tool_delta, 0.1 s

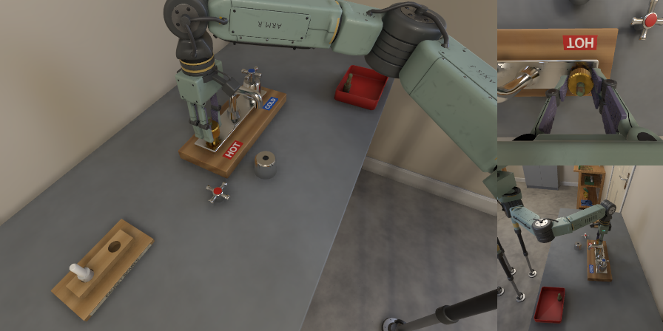R -103 404 457, 0 100 0, -50 0 -87, 39. Base. Camera 1243, -3 77 64, 100 3 0

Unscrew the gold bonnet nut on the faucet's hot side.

R500500499500500498491 B500500500
